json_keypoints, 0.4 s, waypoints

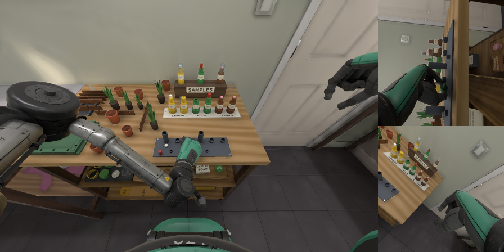R 391 -370 272, 0 0 -100, 98 18 0, 10, tips 15 29 125, 15 65 125, 6 43 74, -10 40 66, -21 39 59. L 408 15 23, 67 37 -64, -65 71 -27, 7, tips 15 -31 124, 15 -63 125, 7 -43 72, -10 -40 64, -21 -39 58. Base. Head 0 42. Camera 132 0 464, 66 0 -75, 0 -100 0
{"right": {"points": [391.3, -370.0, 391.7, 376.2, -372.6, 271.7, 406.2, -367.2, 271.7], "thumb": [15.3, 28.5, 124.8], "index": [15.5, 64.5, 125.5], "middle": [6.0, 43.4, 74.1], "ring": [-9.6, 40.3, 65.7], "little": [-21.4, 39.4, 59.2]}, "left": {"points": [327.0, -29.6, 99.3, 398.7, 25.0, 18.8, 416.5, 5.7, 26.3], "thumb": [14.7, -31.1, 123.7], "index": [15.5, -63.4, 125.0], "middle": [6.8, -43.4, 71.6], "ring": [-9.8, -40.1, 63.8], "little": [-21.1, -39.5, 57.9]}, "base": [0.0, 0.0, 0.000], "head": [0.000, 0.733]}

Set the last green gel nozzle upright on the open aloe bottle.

{"right": {"points": [391.4, -369.9, 391.6, 376.4, -372.5, 271.6, 406.2, -367.1, 271.6], "thumb": [15.2, 28.8, 124.8], "index": [15.0, 63.9, 125.5], "middle": [5.7, 43.6, 73.7], "ring": [-10.4, 40.2, 65.8], "little": [-21.5, 39.7, 58.9]}, "left": {"points": [337.0, -28.1, 145.4, 406.8, 21.7, 60.8, 420.2, 7.7, 66.0], "thumb": [15.5, -34.2, 123.0], "index": [16.2, -60.4, 124.9], "middle": [6.8, -43.4, 68.6], "ring": [-9.7, -41.0, 60.3], "little": [-20.9, -40.5, 54.4]}}
